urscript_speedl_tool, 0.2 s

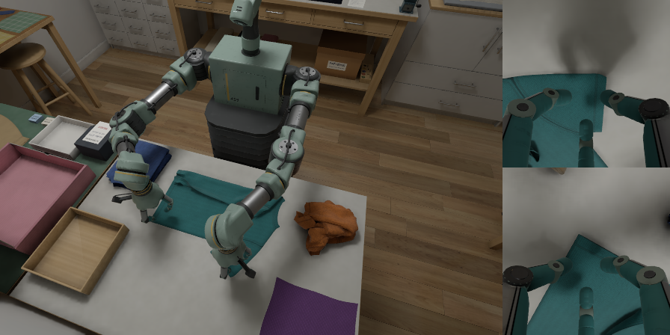R -326 815 406, 0 100 0, 30 0 95, 39, tips 0 -27 146, 24 14 147, -24 14 146. L -63 814 237, 0 100 0, -30 0 -95, 40, tips 0 28 147, 24 -14 147, -24 -14 147. Base. Camera 863, 0 81 59, 100 0 0

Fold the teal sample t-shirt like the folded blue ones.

speedl(in_tool([-0.002, -0.001, -0.001, 0.00, 0.00, 0.00]), a=5) # right
rq_move(186) # right
set_thumb([0.000, 0.000, 0.000]) # right
set_index([0.000, 0.000, 0.000]) # right
set_middle([0.000, 0.000, 0.000]) # right
speedl(in_tool([0.000, 0.000, 0.000, 0.00, 0.00, 0.00]), a=5) # left
rq_move(184) # left
set_thumb([0.000, 0.000, 0.000]) # left
set_index([0.000, 0.000, 0.000]) # left
set_middle([0.000, 0.000, 0.000]) # left
set_base([0.000, 0.000, 0.00])
